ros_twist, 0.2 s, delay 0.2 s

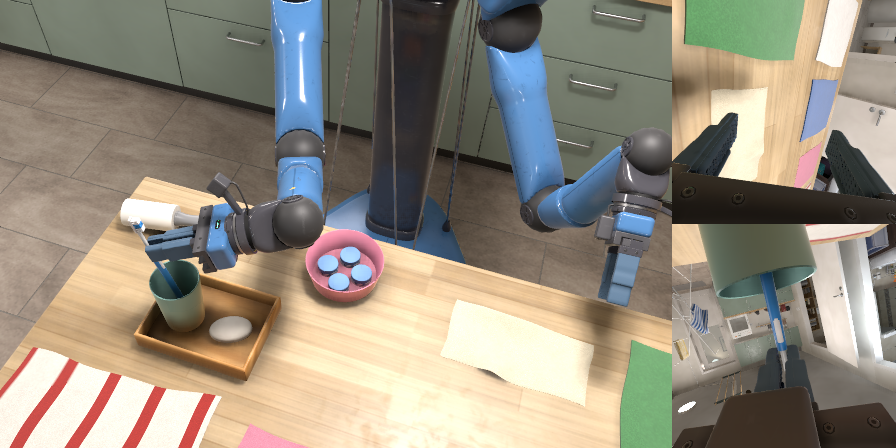R 719 -192 1070, 35 -90 -25, 94 34 8, 9. L 536 480 1025, 77 3 -64, 64 -6 77, 94. Camera 1212 264 1863, -61 -21 -77, -33 94 1

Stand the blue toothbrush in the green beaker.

right_twist: {linear: {x: 0.000, y: 0.003, z: -0.063}, angular: {x: 0.00, y: 0.00, z: 0.00}}
right_gripper: {position: 0.000}
left_twist: {linear: {x: 0.000, y: 0.000, z: 0.000}, angular: {x: 0.00, y: 0.00, z: 0.00}}
left_gripper: {position: 0.094}
